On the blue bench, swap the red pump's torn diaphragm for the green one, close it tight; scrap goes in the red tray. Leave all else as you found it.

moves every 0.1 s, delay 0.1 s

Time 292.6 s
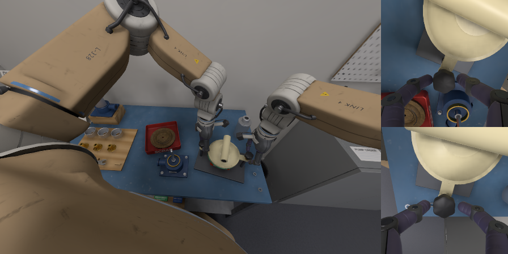C550 R562620311500600500509500600040t500471646i500528646e578532263 L515621325500600501517501401034t500526645i500474646e472516330 E532550

R500499498501459500500 L500499499500460500500t500502501i500498500
R500498498500449500500 L500499498500449500500t500502500
R500498498500447500500 L500499498500447500500i500499500
R500498498500446500500 L500498499500446500500t500501500
R500499498500446500500 L500498499501446500500
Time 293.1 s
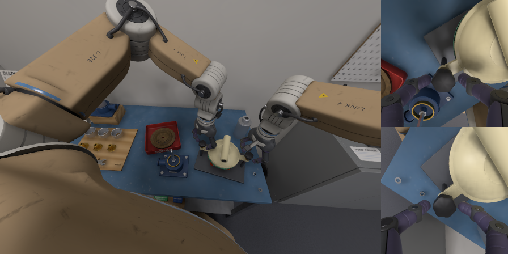C550 R562620311500600501439499579041t500471646i500528646e578529262 L515621325500600500579500438039t500528646i500473646e470520332 E532550

R500499498500446500500 L500499499501446500500
R500499498500448500500e498500501 L500499498500448500500
R500498498500447500500 L500498498500447500500
R500499498500448500500e498503501 L500499499500447500500
R500498498500446500500e498504501 L500499499500446500500e500507501
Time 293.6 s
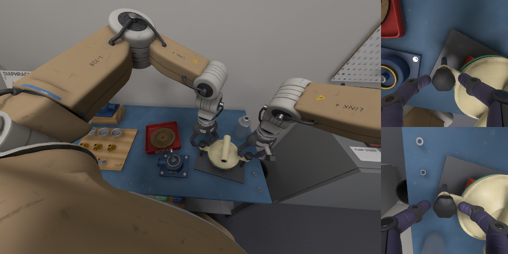C550 R562620311500600500401500486041t500471646i500528646e577526262 L515621325500600500592500539039t500528646i500472646e468526334 E532550

R500499498500448500500e498505501 L500499498500448500500
R501499498500446500500e498503501 L500498498500447500500e502500499
R501499498500447500500 L500498498500447500500
R500498498500447500500e498501501 L500498499500447500500e501502500
R500498498500447500500e499503501 L500499499500447500500e502500499
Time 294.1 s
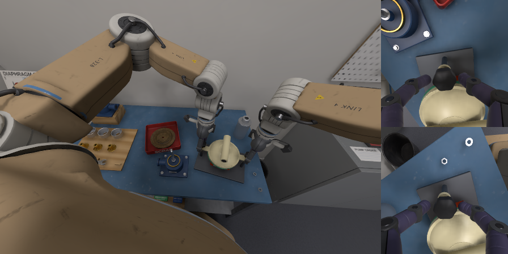C550 R562620311500600499453500412041t500471646i500528646e576526263 L515621325500600500523500597039t500528646i500472646e468528334 E532550

R500499498500446500500e499504501 L500499499500446500500
R500499498500447500500e499502501 L500499498500447500500e501501500
R500498498501448500500e499502500 L499498498500447500500e500500500
R500499498501448500500 L500498499500448500500
R500499498500447500500e499501500 L500499499500447500500e500501501
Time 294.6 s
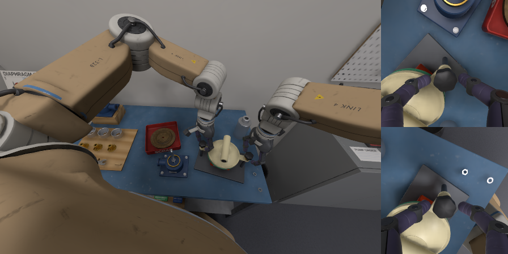C550 R562620311501600500544500410041t500471646i500528646e577527262 L515621325500600500434501575039t500528646i500472646e467528334 E532550

R500498498500449500500e500505501 L500499499500449500500
R500499498500468500500 L500498498500468500500
hold
hold
Rt500505500i500495500 Lt500496500i500505500
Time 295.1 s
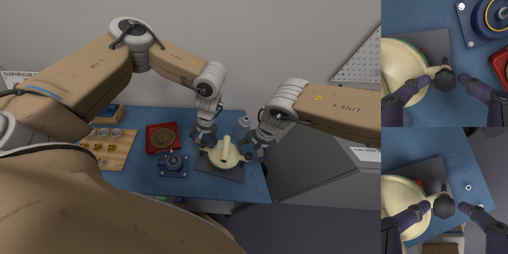C550 R562621311501600500581499442041t500471646i500528646e577528263 L515621325500600500407501536039t500528646i500472646e467529334 E532550

Rt500510500
Rt500504500 Lt500496500
Rt500499500i500495500 Lt500496500i500504500
Ri500495500 Lt500501500i500504500
Rt500509498i500490497 Lt500499500i500501500
Rt500525490i500468485 Lt500484494i500522491
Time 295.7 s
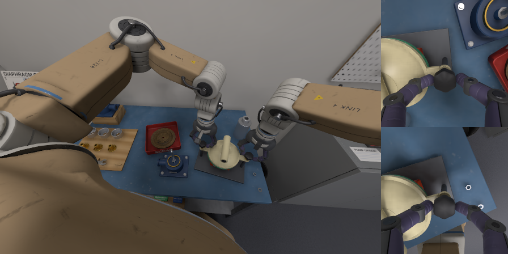C550 R562621311501600500581499441031t500475646i500522647e577528263 L515621325500600500407501536031t500525646i500478647e467528334 E532550

Rt500537480i500452468 Lt500468485i500541477
Rt500539477i500449463 Lt500460476i500551462
Rt500538478 Lt500461477
Rt500537479i500449464 Li500551463
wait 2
R501498498500521500500 L501498499500521500500
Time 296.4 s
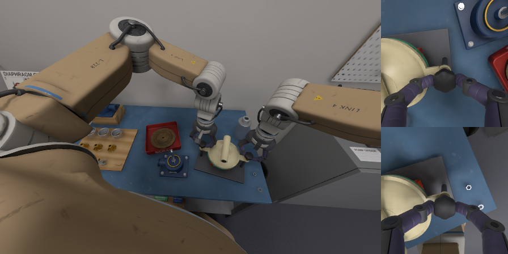C550 R562621311501600500581499441026t500479645i500521646e577528262 L515621325501600499407501536025t500522645i500480645e467529334 E532550

R501498498500542500500i500450465 L501498499500542500500e504492497
R501498498501553500500 L501498498500552500500
R501498498501554500500 L501498498501554500500
R501498498500553500500 L501498499501553500500
R501498498500553500500e497505501 L501498499500553500500e507490495
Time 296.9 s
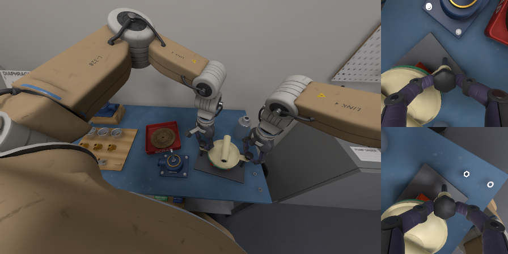C550 R562620311501600500526500403026t500479645i500521646e578532263 L515621325500600499449501586025t500522645i500480645e468525333 E532550

R501498498500554500500t500536480i500450466e497500501 L501498499500554500500
R501498498500552500500e497499501 L501498498501553500500
R500498498500553500500 L501498498501553500500
R500498498501554500500e500500499 L501498498501554500500
R500498498501554500500 L501498498500553500500
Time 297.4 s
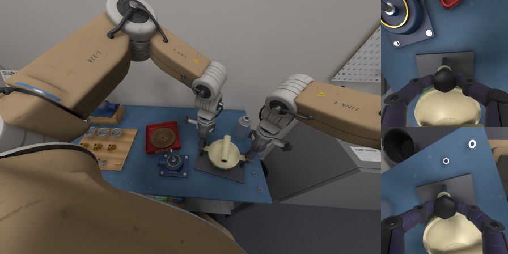C550 R562620311500600499429499429026t500479645i500521646e578533263 L515621325499600500548501587025t500521645i500479645e471519331 E532550

R501498498500553500500t500535481i500451467e498500500 L501498498500553500500e503497498
R501498498500553500500 L501498498500554500500
R500498498500554500500e498500500 L501498498501554499500e501499499
R501498498500554500500e499499500 L501498498501554499500e500500500
R501498499500553500500e497498500 L501498498500553500500
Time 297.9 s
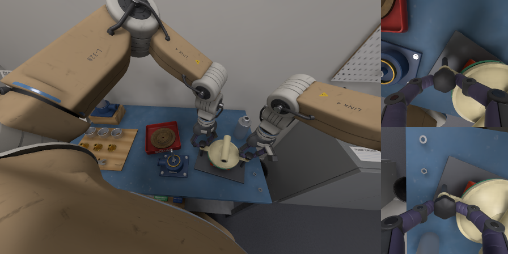C550 R562620311499600500401499517026t500479645i500521646e579533263 L515621325500600501599500512025t500521645i500479645e472517330 E532550

R501498499500554500500 L501498498500554500500e500503501
R501498498501553500500e499501500 L501498498500553500500
R501498498500554499500e498499500 L501498498500553499500e499503502
R501498499500554499500e496499502 L501498498500554499500
R500498498500553500500e498502500 L500497498500553500500e496504501
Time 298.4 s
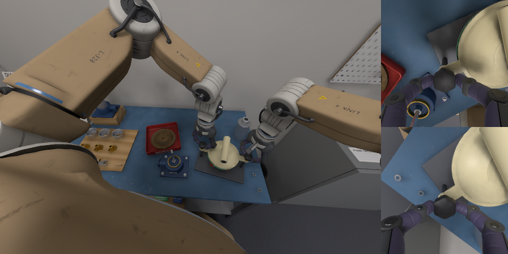C550 R562622311499600500449500586026t500479645i500521646e579534263 L515623325500600501573501432025t500521644i500479645e472518330 E532550

R501498498500550500500t500528487i500460478e498500501 L500498499500549500500t500471486i500543475
R501498498500532500500t500510497i500485495 L500498498500532500500t500489497i500517495e499502501
R501498498500513500500t500499500i500501500 Lt500501500i500499500
R501498498t500497500i500503500 L500498498t500503500i500497500
Rt500496500i500504500 Lt500503500i500497500
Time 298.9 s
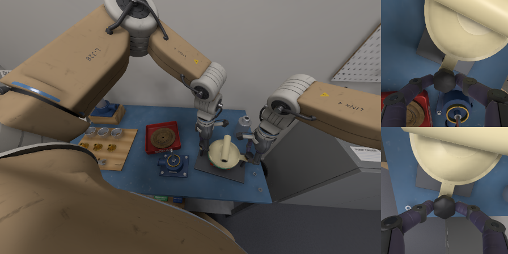C550 R562620311500600500513500599029t500477646i500522646e579533263 L515621325501600501516501401028t500522645i500478646e471517330 E532550

hold
hold
Rt500499500i500502500
R500499498500497500500t500499500i500502500 L500498499500497500500t500501500i500498500
R500499498500481500500t500499500 L500498499500481500500t500502500
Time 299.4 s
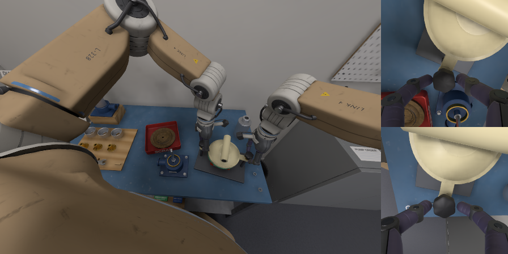C550 R562620311500600500512500599038t500473646i500527646e579532263 L515621325501600501518501402034t500525645i500474646e471517330 E532550

R500498498501463500500t500499500 L500499499500463500500t500503501i500498500
R500498498501453500500 L500499499500453500500
R500499498500451500500 L500499498500451500500
R499499498500451500500e492490500 L500498498500451500500
R500498498500455500500 L500499499500455500500
